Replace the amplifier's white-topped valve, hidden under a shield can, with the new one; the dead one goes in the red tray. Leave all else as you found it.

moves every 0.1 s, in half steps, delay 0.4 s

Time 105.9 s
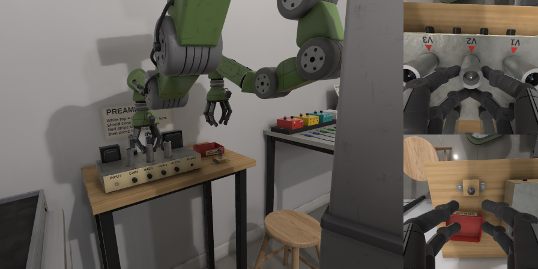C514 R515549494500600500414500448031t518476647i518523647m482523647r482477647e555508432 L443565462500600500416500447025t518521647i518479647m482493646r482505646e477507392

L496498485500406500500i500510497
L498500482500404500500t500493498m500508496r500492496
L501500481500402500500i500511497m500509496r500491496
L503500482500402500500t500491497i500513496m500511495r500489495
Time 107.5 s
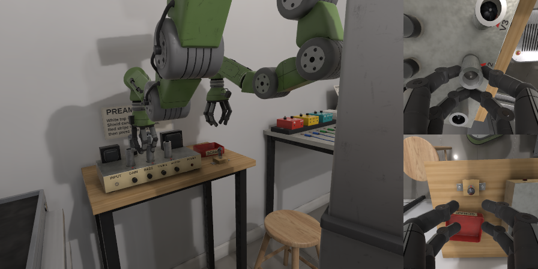C514 R515549495500600500414500448031t518476647i518523647m482523647r482477647e555508432 L443564455500600500570500428024t519520646i518480646m482494646r482505645e478514387

R485498490 L498464496
R467500482 L498446496t500489496i500517494m500515493r500486493
R438502469 L495432494
R415502461 L490430490
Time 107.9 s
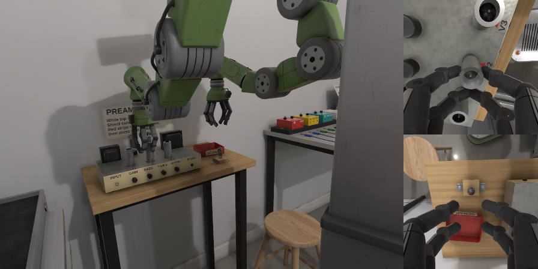C514 R515549494500600500414500449031t518476647i518523647m482523647r482477647e555508432 L443563455500600500570500428024t519520646i518480646m482494646r482505645e478513387

R404502455 L472450478
R401502453 L454474461498504499500
R401504453 L437492444498508499500
R401504453 L424498435500510500500
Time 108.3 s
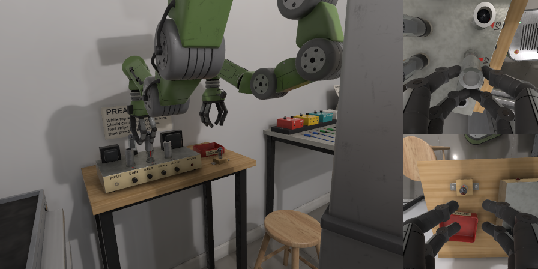C514 R505550490500600500414500448033t518475647i518524647m482524647r482476647e550509432 L442551455500600500570500428024t519520646i518480646m482494646r482505645e476509388

R401502453 L420502430500510500500
R402502452 L418500429500510500500
R404502453 L420500430500510500500
R404502455 L424500435500510500500
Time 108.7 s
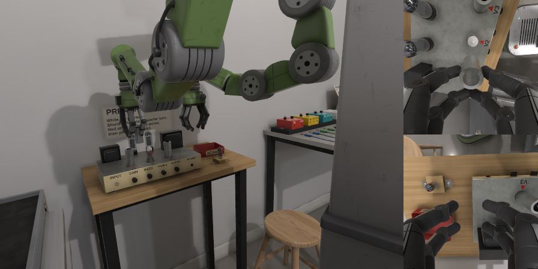C514 R484551481501600500414501449033t518475647i518524647m482524647r482476647e539509433 L431546446500600500567500426024t519520646i518480646m482494646r482505645e471508384

R406504457 L440500449
R412504458 L459500464499504502500
R427508464 L482500480
R446514470
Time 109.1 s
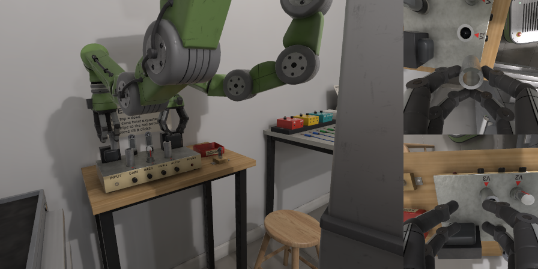C514 R464552472501600500414501449033t518475647i518524647m482524647r482476647e526507433 L414547432501600501561500421024t519520646i518480646m482494646r482505645e463508377

R469528481 L504496498
R487540491
R499550497
R503552499 L504498501
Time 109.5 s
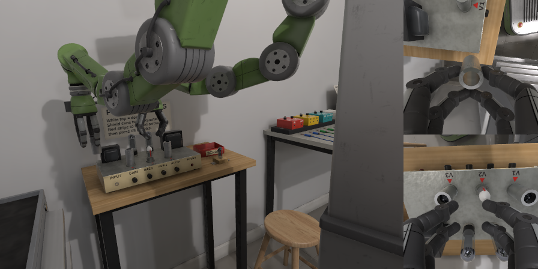C514 R446553464501600500414501448033t518475647i518524647m482524647r482476647e515504433 L406548426501600500559500419024t519520646i518480646m482494646r482505645e460508375

R502542501
R502530501
R503514499
R506504499
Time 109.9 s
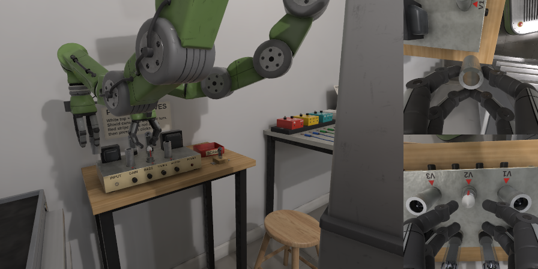C514 R443563462501600500414501448033t518475647i518524647m482524647r482476647e514507432 L406547426500600500559500419024t519520646i518480646m482494646r482505645e460508375

hold
hold
hold
hold
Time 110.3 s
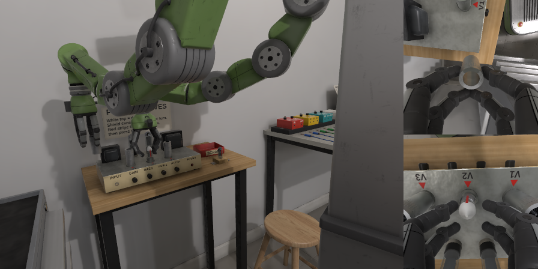C514 R442568462500600500414500448033t518475647i518524647m482524647r482476647e514509432 L406547426500600500559500419024t519520646i518480646m482494646r482505645e460508376

L503498499
R504498501 L504498501i501516494m500514493
hold
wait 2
R504496501t500503500i500497500m500497500r500503500
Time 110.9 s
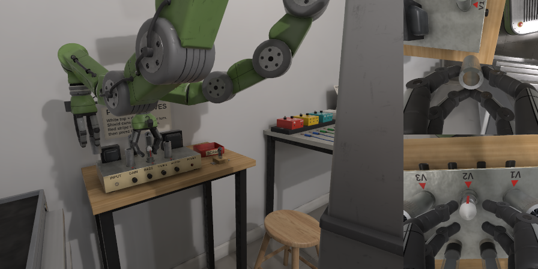C514 R443568462500600500414500448033t518475647i518524647m482524647r482476647e514509432 L406547426500600500559500419024t519520646i518480646m482494646r482505645e460508376

R506496502t500504499i500495499m500495499r500505499
Rt500512496i500482494m500482494r500518494
Rt500504500i500496500m500496500r500504500 Li501516494
Rt500502501i500501501m500498501r500502501 Li501516494
Rt500496502i500504502m500501503r500499503 Li501516494
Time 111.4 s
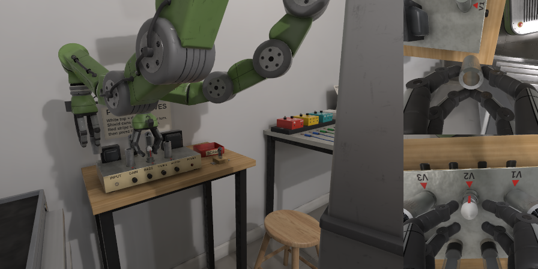C514 R443568462500600500414500449029t518478646i518522647m482522647r482478647e515509432 L406547426500600500559500419024t519520646i518480646m482494646r482505645e460508376

R504498498m500498501r500502501 Li501516494
Rm500496500r500504500 Li501516494
Ri500501500m500495500r500505500 Li501516494
Rm500495500r500505500 Li501516494
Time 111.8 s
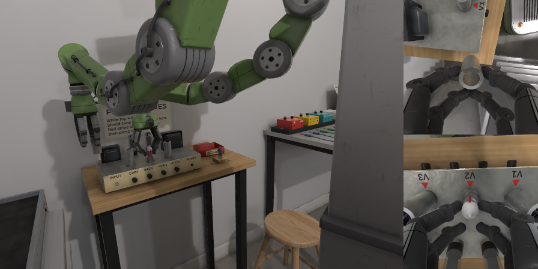C514 R443568462500600500414500449021t518482646i518519646m482516646r482484646e515509432 L406547426500600500559500419024t519520646i518480646m482494646r482505645e460508376

Rm500496500r500504500 Li502516494
Rm500495500r500505500 Li502516494
Rm500495500r500505500 Li502516494
Rt500502500i500498500m500497500r500503500 Li502516494
